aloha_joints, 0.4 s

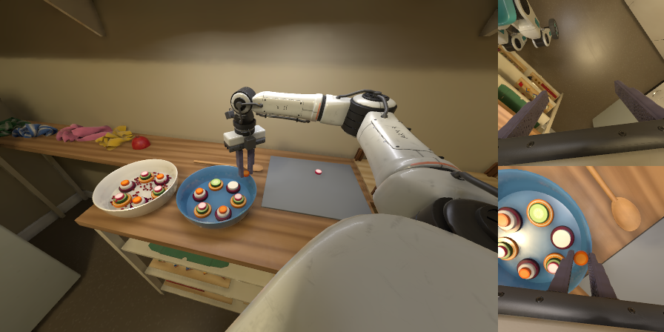R joints 96 61 -96 89 -87 90 43, 490 -376 940, 0 0 -100, -25 -97 0, 27. L joints 13 136 4 92 137 -105 4, 304 447 1235, 0 0 -100, 0 100 0, 128. Torso joints 356. Base. Head -43 38. Camera 133 -59 1338, 58 -54 -61, -68 -73 0
[0.234, 2.375, 0.071, 1.604, 2.393, -1.828, 0.078, 1.00, 1.683, 1.058, -1.668, 1.560, -1.517, 1.577, 0.748, 0.21, 0.356, 0.000, 0.000, 0.000, -0.752, 0.660]

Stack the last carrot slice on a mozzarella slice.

[0.235, 2.375, 0.071, 1.604, 2.394, -1.829, 0.078, 1.00, 1.664, 0.916, -1.656, 1.466, -1.515, 1.565, 0.795, 0.20, 0.356, 0.000, 0.000, 0.000, -0.750, 0.660]
